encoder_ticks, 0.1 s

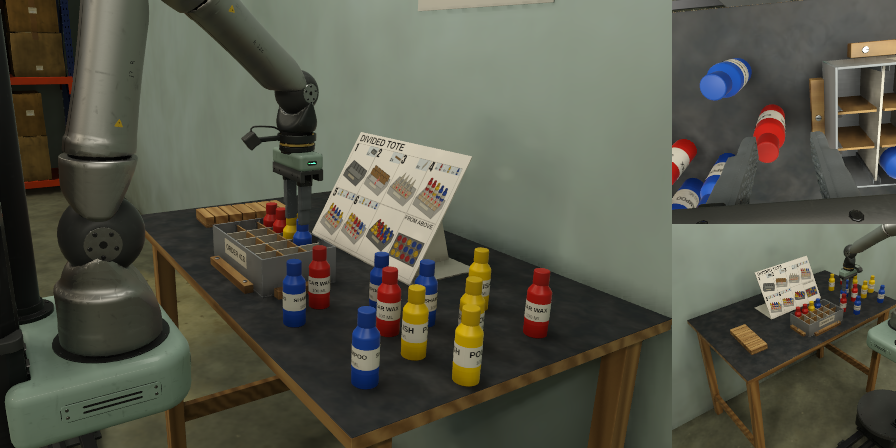R joints 9 4 23 125 -2 51 15, 396 84 183, 0 0 -100, -1 100 0, 42. Torso joints 522. Base. Camera -97 -867 482, 50 82 -28, 86 -52 1
2151,2089,2311,3471,2028,2633,2216,42,522,0,0,2048

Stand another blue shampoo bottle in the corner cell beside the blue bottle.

2191,2047,2276,3538,2047,2607,2130,42,522,0,0,2048
